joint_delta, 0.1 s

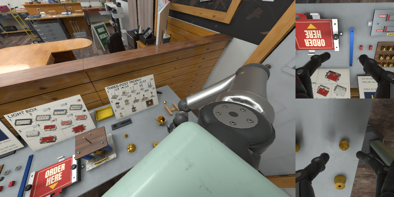R joints 73 87 -126 133 -46 -34 -54, 210 -368 65, 0 0 -100, -100 7 0, 52, tips 0 -40 145, 23 100 131, 0 30 146, -23 102 129. L joints 116 64 -128 87 -76 12 1, 514 499 262, -1 0 -100, 33 94 0, 55, tips 0 37 144, 23 -102 129, 0 -36 147, -23 -103 129. Torso joints 908. Base. Camera 115 -49 783, 51 -42 -75, -63 -77 0

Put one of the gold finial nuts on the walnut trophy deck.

R499501500500501499499499t500502500i500502499m500501501r500500499 L501501500502499499500501t500500500i500501500m500500500r500501500 B500500500
